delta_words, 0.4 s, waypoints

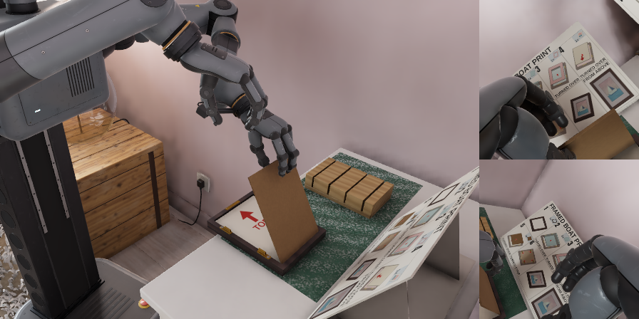R -4 300 617, 12 99 0, 99 -12 -11, 40, tips 17 19 124, 26 75 125, 6 75 125, -15 76 121. L 86 473 724, 26 93 -26, -68 36 64, 28, tips 17 -25 123, 26 -69 125, 6 -69 125, -13 -41 62. Base. Camera 666, 1 53 85, 100 -2 0

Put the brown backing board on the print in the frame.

R up 1 away 1 tipaway 0t500500500i500500500m500500500r500500500 L left 33 down 37 away 30 tipaway 1 ccw 1 tipleft 1 open 13t500507501i501494500m500495500r500501504 B500500500
